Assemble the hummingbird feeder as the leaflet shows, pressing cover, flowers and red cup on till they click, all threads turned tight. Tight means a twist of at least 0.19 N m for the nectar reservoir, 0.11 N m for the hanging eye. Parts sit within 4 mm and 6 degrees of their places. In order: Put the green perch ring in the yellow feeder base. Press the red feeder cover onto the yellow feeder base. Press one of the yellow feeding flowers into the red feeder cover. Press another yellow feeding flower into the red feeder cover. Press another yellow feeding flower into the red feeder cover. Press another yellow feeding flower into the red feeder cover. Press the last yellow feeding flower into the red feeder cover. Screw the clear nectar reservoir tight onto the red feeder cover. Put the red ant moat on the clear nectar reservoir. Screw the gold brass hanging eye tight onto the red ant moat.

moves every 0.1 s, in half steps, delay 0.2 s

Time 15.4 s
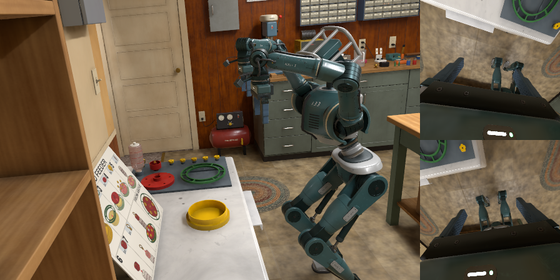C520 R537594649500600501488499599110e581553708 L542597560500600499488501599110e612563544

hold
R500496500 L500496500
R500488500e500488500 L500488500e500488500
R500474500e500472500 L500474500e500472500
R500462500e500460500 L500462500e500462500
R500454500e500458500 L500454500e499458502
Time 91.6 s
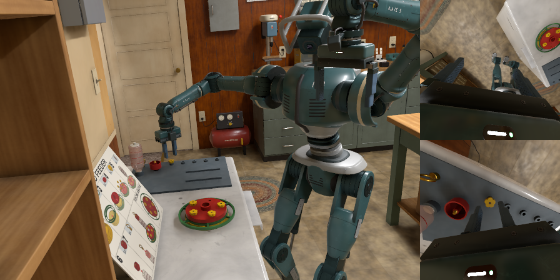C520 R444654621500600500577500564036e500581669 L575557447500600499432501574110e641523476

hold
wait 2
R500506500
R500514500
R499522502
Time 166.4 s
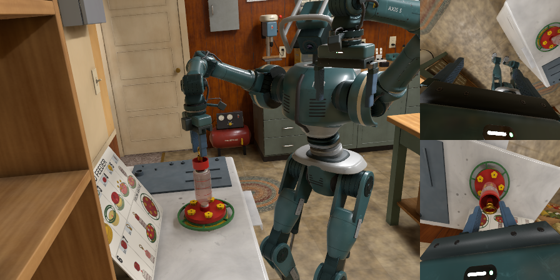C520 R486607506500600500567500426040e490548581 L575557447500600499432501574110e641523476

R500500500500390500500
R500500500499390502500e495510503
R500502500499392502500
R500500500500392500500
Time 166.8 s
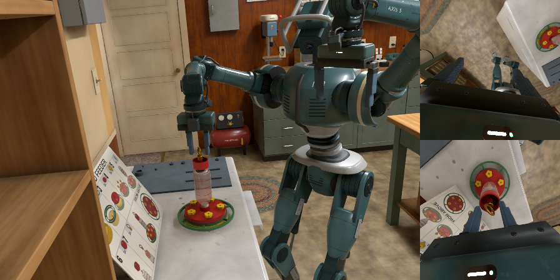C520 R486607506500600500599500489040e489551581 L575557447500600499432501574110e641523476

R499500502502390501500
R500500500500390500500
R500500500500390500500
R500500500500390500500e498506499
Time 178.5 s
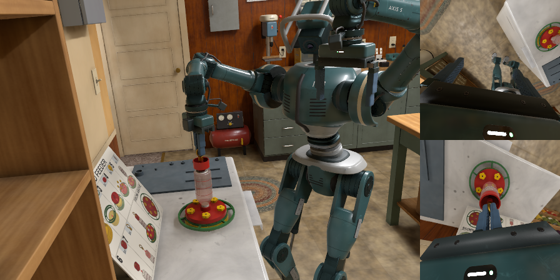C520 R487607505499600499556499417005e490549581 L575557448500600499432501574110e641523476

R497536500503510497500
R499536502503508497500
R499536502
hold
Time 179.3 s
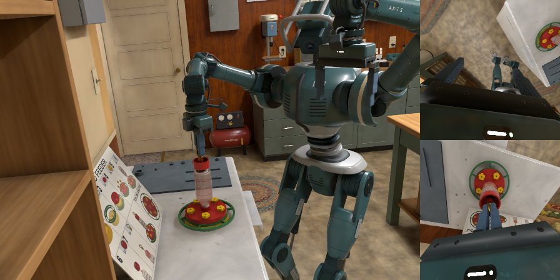C520 R487607505499600499550499414005e490548581 L575557447500600499432501574110e641523476

R499504502
R499502502
R499500502501502498536
hold
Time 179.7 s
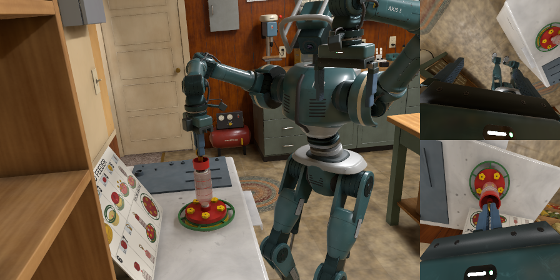C520 R486607505500600499550500414005e490548581 L575557447500600499432501574110e641523476

hold
hold
hold
hold
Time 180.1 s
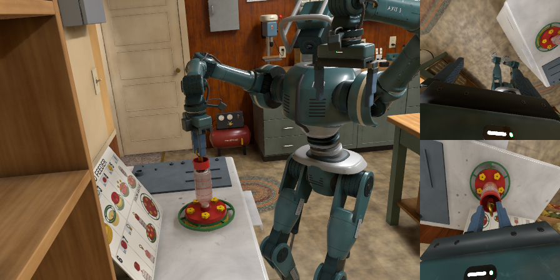C520 R486607506500600500550500413037e490548581 L575557447500600499432501574110e641523476

hold
R500494500
R500486500
R501472498
R503460500e513478501
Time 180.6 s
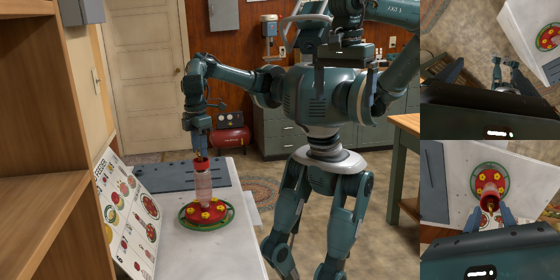C520 R486607506500600500550500413041e490548581 L575557447500600499432501574110e641523476

R510452501
R521452503
R544462504
R565476504
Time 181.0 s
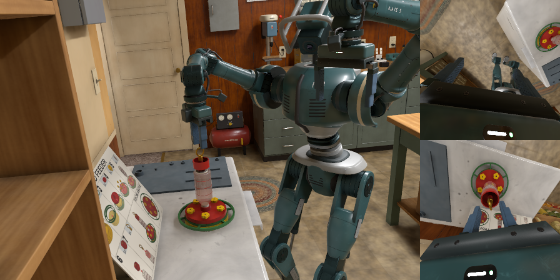C520 R488597506500600500550500413041e493543581 L575557447500600499432501574110e641523476

R585490505
R595500506
R588506505
R575508505
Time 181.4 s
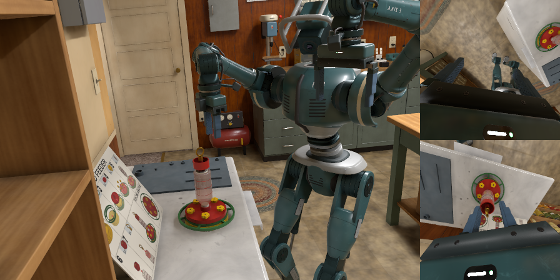C520 R501593507500600500550500413041e495539582 L575557447500600499432501574110e641523476

R554508502
R533506502
R514504502
hold
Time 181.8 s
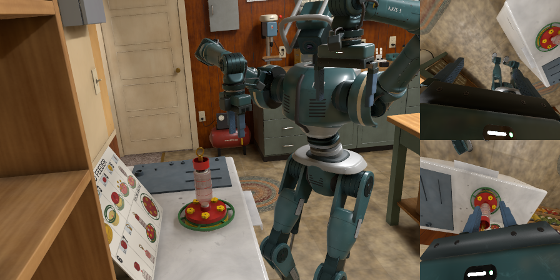C520 R517594508500600500549500413041e498536581 L575557447500600499432501574110e641523476

hold
hold
hold
hold
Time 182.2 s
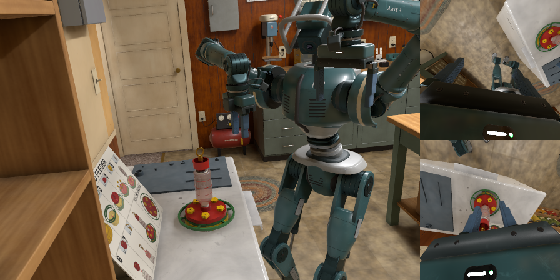C520 R519595508500600500549500413041e498536580 L575557447500600499432501574110e641523476

hold
hold
hold
hold
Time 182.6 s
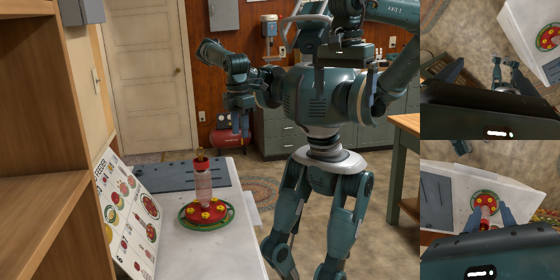C520 R519595508500600500550500413041e498536580 L575557447500600499432501574110e641523476

hold
hold
hold
hold
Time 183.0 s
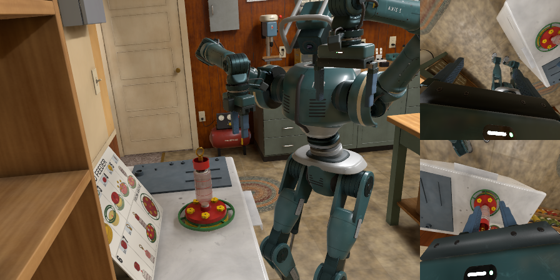C520 R519595508500600500550500413041e498536580 L575557447500600499432501574110e641523476

done
